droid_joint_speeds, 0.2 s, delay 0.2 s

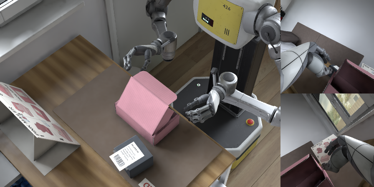R joints -6 32 -47 129 -75 -59 149, 468 -148 147, 87 48 -14, 50 -78 38, 38, tips 14 24 134, 25 78 135, 7 77 135, -12 77 131. L joints 14 48 -71 131 -68 -84 159, 474 157 142, 86 -47 -18, -50 -78 -38, 23, tips 15 -31 134, 25 -71 136, 7 -70 136, -11 -70 132. Torso joints 695. Base. Camera 1228 713 1591, -39 -43 -82, -70 71 -4

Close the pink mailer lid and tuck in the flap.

[0.32, 0.00, -0.13, 0.14, -0.10, 0.31, -0.06, 0.63, 0.000, 0.000, 0.000, 0.000, 0.000, 0.000, 0.000, 0.000, 0.000, 0.000, 0.000, 0.000, 0.71, 0.33, 0.21, 0.13, 1.72, 0.23, -0.84, 0.57, -0.006, 0.016, 0.005, 0.000, -0.013, 0.005, 0.000, -0.016, 0.004, 0.000, -0.018, -0.001, -0.001, 0.000, 0.000, 0.00]
